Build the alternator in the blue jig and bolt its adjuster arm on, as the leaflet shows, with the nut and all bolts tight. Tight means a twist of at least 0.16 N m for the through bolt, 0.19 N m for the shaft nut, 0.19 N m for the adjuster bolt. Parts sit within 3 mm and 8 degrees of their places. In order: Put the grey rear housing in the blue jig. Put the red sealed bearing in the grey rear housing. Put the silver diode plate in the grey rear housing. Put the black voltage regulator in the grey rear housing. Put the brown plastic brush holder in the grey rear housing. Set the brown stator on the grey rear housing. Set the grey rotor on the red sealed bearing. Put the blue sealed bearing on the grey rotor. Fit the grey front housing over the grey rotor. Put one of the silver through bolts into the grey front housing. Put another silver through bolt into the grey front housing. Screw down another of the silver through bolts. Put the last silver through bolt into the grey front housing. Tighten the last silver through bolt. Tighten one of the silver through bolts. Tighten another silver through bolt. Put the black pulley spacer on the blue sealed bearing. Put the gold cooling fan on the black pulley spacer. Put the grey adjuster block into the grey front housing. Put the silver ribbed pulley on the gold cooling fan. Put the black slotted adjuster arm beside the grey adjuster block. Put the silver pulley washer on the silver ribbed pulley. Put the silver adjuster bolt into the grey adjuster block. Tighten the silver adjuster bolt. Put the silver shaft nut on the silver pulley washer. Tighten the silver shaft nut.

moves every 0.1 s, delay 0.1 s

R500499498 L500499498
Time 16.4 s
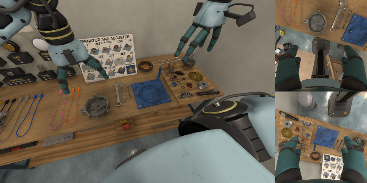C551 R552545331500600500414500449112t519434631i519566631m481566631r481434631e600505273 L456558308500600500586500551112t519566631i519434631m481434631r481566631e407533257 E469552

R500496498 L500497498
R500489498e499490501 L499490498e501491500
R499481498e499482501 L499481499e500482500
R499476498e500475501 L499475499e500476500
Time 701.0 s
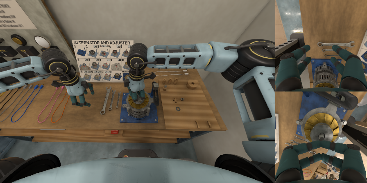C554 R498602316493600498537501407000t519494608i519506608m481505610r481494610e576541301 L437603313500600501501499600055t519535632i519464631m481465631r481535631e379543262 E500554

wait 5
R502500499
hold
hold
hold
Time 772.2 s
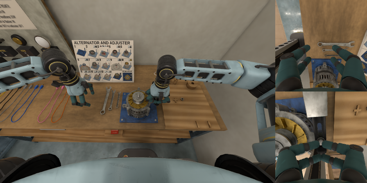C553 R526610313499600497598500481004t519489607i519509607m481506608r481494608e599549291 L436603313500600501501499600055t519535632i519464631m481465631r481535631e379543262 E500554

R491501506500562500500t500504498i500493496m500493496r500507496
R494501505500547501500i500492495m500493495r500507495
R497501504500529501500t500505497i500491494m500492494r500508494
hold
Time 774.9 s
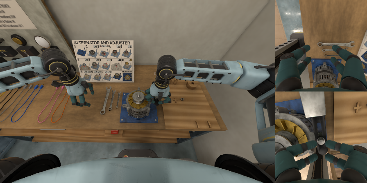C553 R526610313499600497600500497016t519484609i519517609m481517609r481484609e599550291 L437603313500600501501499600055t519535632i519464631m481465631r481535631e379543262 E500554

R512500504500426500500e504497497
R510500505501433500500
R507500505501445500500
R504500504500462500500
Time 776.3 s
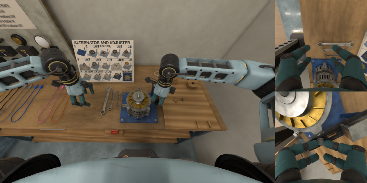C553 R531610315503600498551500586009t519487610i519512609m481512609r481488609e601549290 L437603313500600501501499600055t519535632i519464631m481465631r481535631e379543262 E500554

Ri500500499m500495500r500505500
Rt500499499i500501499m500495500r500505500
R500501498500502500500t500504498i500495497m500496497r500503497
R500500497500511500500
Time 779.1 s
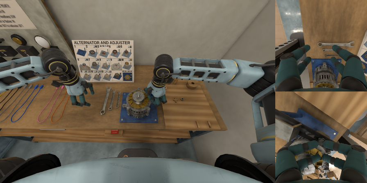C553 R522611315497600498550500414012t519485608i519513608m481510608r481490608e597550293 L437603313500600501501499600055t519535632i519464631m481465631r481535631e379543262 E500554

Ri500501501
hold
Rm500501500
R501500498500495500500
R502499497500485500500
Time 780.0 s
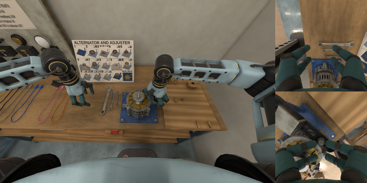C553 R523611314498600498573500432017t519483609i519517609m481516609r481484609e597550292 L437603313500600501501499600055t519535632i519464631m481465631r481535631e379543262 E500554

R513499495500427500500e507498496
R513500498500425500500e505496496
R513500501500425500500
R512500504500425500500
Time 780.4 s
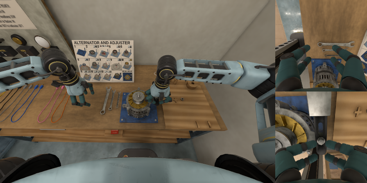C553 R527611312500600497600500507017t519483609i519517609m481516609r481484609e600550291 L437603313500600501501499600055t519535632i519464631m481465631r481535631e379543262 E500554

R510500506500433500500
R507500506500446500500
R504500504500463500500
R502500502500479500500
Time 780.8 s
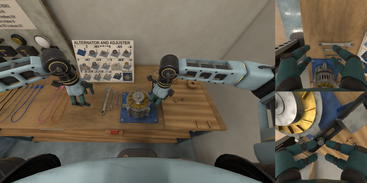C553 R530611314502600498566500575017t519483609i519517609m481516609r481484609e601549290 L437603313500600501501499600055t519535632i519464631m481465631r481535631e379543262 E500554

hold
hold
hold
hold
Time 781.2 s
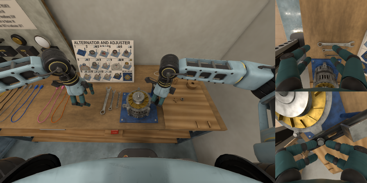C553 R531611315503600498551500586017t519483609i519517609m481516609r481484609e601549290 L437603313500600501501499600055t519535632i519464631m481465631r481535631e379543262 E500554

Rt500505500i500495500m500495500r500504500
R500499499501500499500
Rt500505500i500495500m500495500r500505500
Rt500501500i500495500m500495500r500504500
R501500499500500500500t500499500i500499500m500495500r500504501
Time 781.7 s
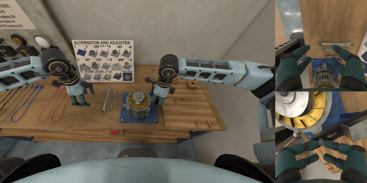C553 R531611315504600499551499586008t519488609i519512609m481512609r481488609e600549290 L437603313500600501501499600055t519535632i519464631m481465631r481535631e379543262 E500554

Rm500495500r500504501
Ri500501500m500495500r500505501
R500500498500502500500m500496500r500505500
R500500497500510500500t500503498i500495497m500497497r500503497
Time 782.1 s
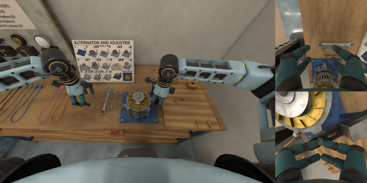C553 R531611315504600499551499586009t519486609i519512609m481507609r481492609e601549290 L437603313500600501501499600055t519535632i519464631m481465631r481535631e379543262 E500554

R499500496500523500500
R496500494500541500500t500504498i500494497m500497497r500503496
R494500492500557500500i500496498e499500502
R491501492501568500500i500497499e496499503
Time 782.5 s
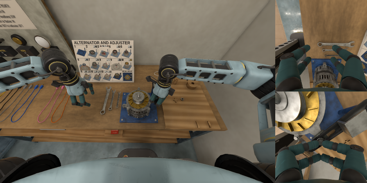C553 R530611314503600498569500573005t519488608i519510608m481506608r481493608e600550290 L437603313500600501501499600055t519535632i519464631m481465631r481535631e379543262 E500554

R489502494501573500500e495500504
R488501496500574501500e494501504
R487501499500575501500
R488501502500575501500
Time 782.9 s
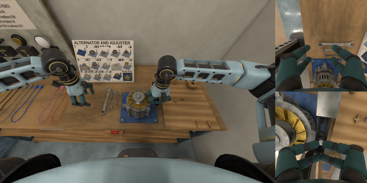C553 R527611313501600497600499502005t519489608i519510608m481506608r481493608e599549291 L437603313500600501501499600055t519535632i519464631m481465631r481535631e379543262 E500554

R489501504500573500500
R492501505500562500500
R494501505500547501500
R497501503500529501500
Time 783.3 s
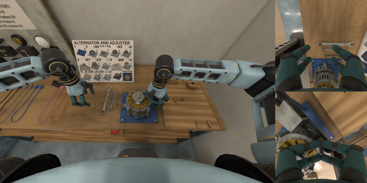C553 R523611314498600498570500429005t519489608i519510608m481506608r481493608e597550293 L437603313500600501501499600055t519535632i519464631m481465631r481535631e379543262 E500554

hold
hold
hold
hold
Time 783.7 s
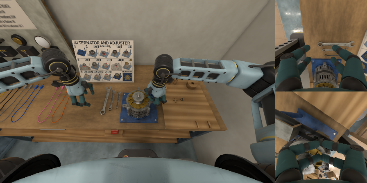C553 R522611315497600499550500414005t519489608i519510608m481506608r481493608e597551293 L437603313500600501501499600055t519535632i519464631m481465631r481535631e379543263 E500554

hold
Rt500501500i500498499m500499499r500501499
Rt500500499i500500501m500501500r500501500
Rt500498500i500502500m500502500r500498500
Rt500495500i500505500m500504500r500496500
Rt500494501i500507500m500509500r500491500
Rt500495501i500508501
R500500499t500499501i500505501m500507501
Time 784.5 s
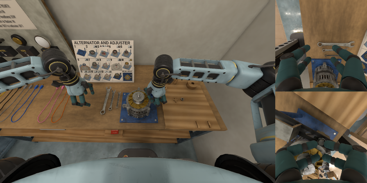C553 R522611315497600498550500413014t519484608i519515608m481511608r481488608e597551293 L437603313500600501501499600055t519535632i519464631m481465631r481535631e379543262 E500554

Rt500500501i500501501
hold
hold
R501499498500494500500i500499500
R502499497500484500500
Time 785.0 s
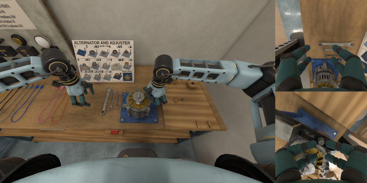C553 R522611315497600498551500414017t519484609i519517609m481516609r481484609e597551293 L437603313500600501501499600055t519535632i519464631m481465631r481535631e379543262 E500554

R504499495500468500500
R506499493500451500500e503496499
R509499492500437500500
R511499493500430500500
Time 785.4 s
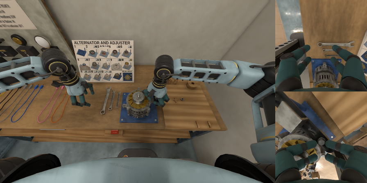C553 R523611314498600497579500439017t519484609i519517609m481516609r481484609e597550292 L437603313500600501501499600055t519535632i519464631m481465631r481535631e379543262 E500554

R513499495500427500500
R513499498500425500500
R513500501500425499500
R512500504500425499500e503496497
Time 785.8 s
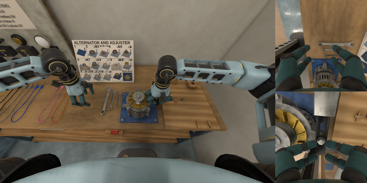C553 R527610313501600497598500518017t519484609i519517609m481517609r481484609e599550291 L437603313500600501501499600055t519535632i519464631m481465631r481535631e379543262 E500554

R510501506500433499500
R507500506500445500500
R504500504500462500500
R502500502500479500500
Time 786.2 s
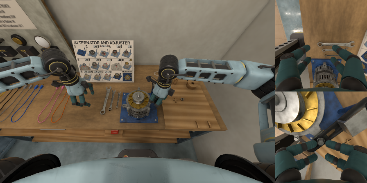C553 R530611315503600498561499579017t519484609i519517609m481517609r481484609e601549290 L437603313500600501501499600055t519535632i519464631m481465631r481535631e379543262 E500554

hold
hold
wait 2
Rt500505500i500495500m500495500r500504500
hold
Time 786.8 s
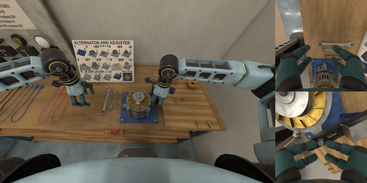C553 R531611315503600499551499586017t519484609i519517609m481517609r481484609e601549290 L437603313500600501501499600055t519535632i519464631m481465631r481535631e379543262 E500554

Rt500505500i500495500m500495500r500504500
Rt500499500i500495500m500495500r500504501
Ri500501500m500495500r500504501
R501500499i500501500m500495500r500505501
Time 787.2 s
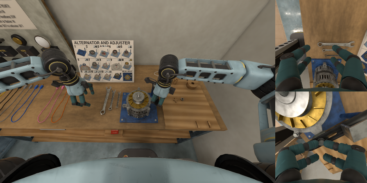C553 R531611315503600499551499586009t519487610i519513609m481511609r481488609e601549290 L437603313500600501501499600055t519535632i519464631m481465631r481535631e379543262 E500554

Rm500495500r500505500
R501500498500502501500m500496500r500505500
R500500497500510501500t500506496i500491494m500493494r500508494
R499500495500523500500t500512491i500482486m500486486r500514486
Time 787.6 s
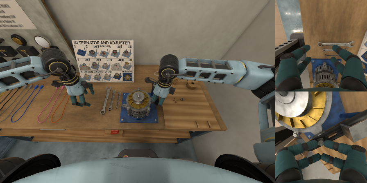C553 R531611315503600499552500586012t519486609i519513609m481506609r481493610e601549290 L437603313500600501501499600055t519535632i519464631m481465631r481535631e379543262 E500554

R496500493500541500500t500513489i500480483m500483482r500517482
R494500492499557500500t500509494i500485488m500486486r500514486
R491500492500568500500t500510493i500483487m500485487r500515486
R489500493500573500500i500483486m500485486e494500505
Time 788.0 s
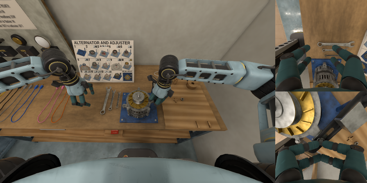C554 R529611314502600498580500560005t519489607i519510607m481504607r481495607e601550290 L437603313500600501501499600055t519535632i519464631m481465631r481535631e379543262 E500554

R488501496500574500500t500511492r500516485e493499505
R487501499500574501500t500512491i500482484m500484485r500516484
R488501502500574501500
R489501504500572500500i500481483m500483484r500517483
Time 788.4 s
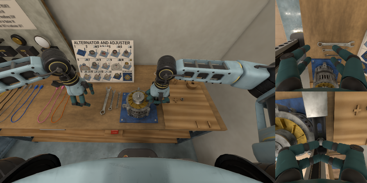C553 R526611313499600497598500481005t519489607i519510608m481504607r481495607e599550291 L436603313500600501501499600055t519535632i519464631m481465631r481535631e379543262 E500554

R492501505499561500500
R494501505500547500500t500513490i500481482m500483483r500518482
R497501503500529501500
Rt500513489i500480481m500482482r500518481
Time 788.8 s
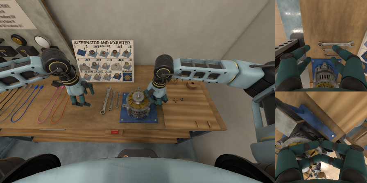C553 R523611314498600498561500420005t519489607i519510608m481504607r481495607e597550293 L437603313500600501501499600055t519535632i519464631m481465631r481535631e379543262 E500554

hold
hold
hold
hold
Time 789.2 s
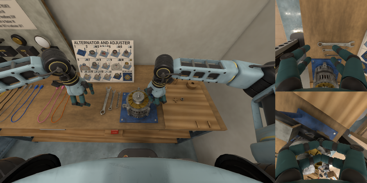C553 R522611315497600498550500413005t519489607i519510608m481504607r481495608e597551293 L437603313500600501501499600055t519535632i519464631m481465631r481535631e379543262 E500554

Rt500507495i500488491m500490492r500510491
Rt500500501i500499500m500501500r500501500
Rt500498500i500502500m500502500r500498500
Rt500495500i500505500m500504500r500496500
Rt500493501i500507501m500509500r500491500
Rt500493501i500508501
Rt500499501i500506501m500507501
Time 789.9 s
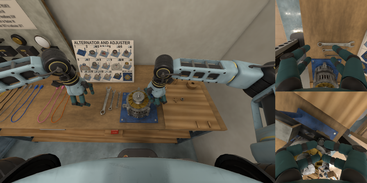C553 R522611315497600498550500413015t519484608i519514608m481510607r481489608e597551293 L437603313500600501501499600055t519535632i519464631m481465631r481535631e379543262 E500554

Rt500501501i500501501m500504501r500496501
hold
hold
R501499498500495500500m500501501
R501498497500485500500
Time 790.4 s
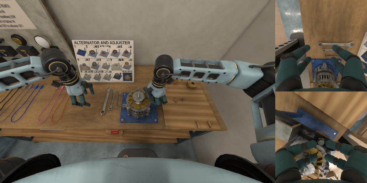C553 R522611315497600498550500414017t519484609i519517609m481516608r481484609e597551293 L437603313500600501501499600055t519535632i519464631m481465631r481535631e379543262 E500554

R503498495500468500500
R506499493500450500500e503496499
R509499492500437500500
R511499493500429500500
